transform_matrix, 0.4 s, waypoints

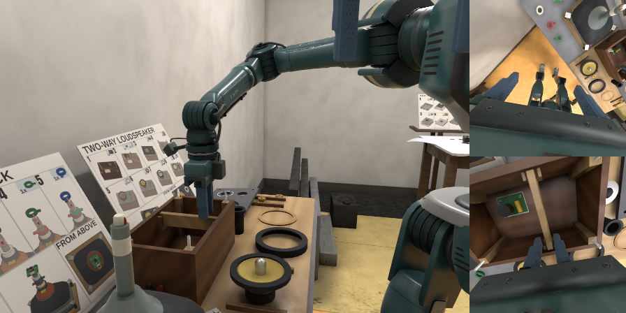R 432 -335 134, -2 1 -100, -59 -81 1, 24. L 402 113 444, 0 0 -100, 0 -100 0, 110. Base. Camera 630 328 417, -36 -90 -23, -93 38 -1
right matrix: 0.807 -0.589 -0.022 0.432 -0.590 -0.808 0.005 -0.335 -0.021 0.009 -1.000 0.134; gripper: 0.024
left matrix: 1.000 0.002 0.000 0.402 0.002 -1.000 0.000 0.113 0.000 0.000 -1.000 0.444; gripper: 0.110
base: 0.000 0.000 0.000

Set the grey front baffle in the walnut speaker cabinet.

right matrix: 0.775 -0.631 -0.017 0.397 -0.631 -0.775 0.007 -0.391 -0.018 0.005 -1.000 0.177; gripper: 0.072
left matrix: 1.000 0.002 0.001 0.401 0.002 -1.000 0.000 0.114 0.001 0.000 -1.000 0.444
